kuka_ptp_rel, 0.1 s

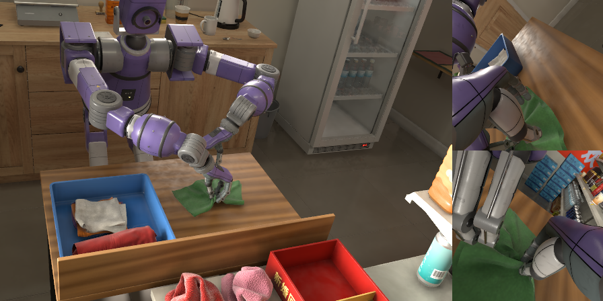R joints 114 -2 -91 50 111 -55 -47, 572 164 27, 0 2 -100, 1 100 2, 0, tips 14 35 125, 19 50 125, 4 50 126, -13 47 122. L joints 108 65 -79 113 104 -57 -54, 477 167 75, 21 -1 -98, 1 100 0, 50, tips 15 -14 125, 21 -79 125, 4 -79 125, -13 -79 122. Torso joints 339. Base. Camera 1634 -404 927, -75 41 -52, 39 91 16

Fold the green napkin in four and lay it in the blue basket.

R: PTP_REL {A1 0.65, A2 0.22, A3 -0.22, A4 0.41, A5 0.48, A6 -0.13, A7 0.28}
L: PTP_REL {A1 0.04, A2 -0.02, A3 0.01, A4 0.02, A5 -0.02, A6 -0.03, A7 0.06}
L: GRIP(49.9)
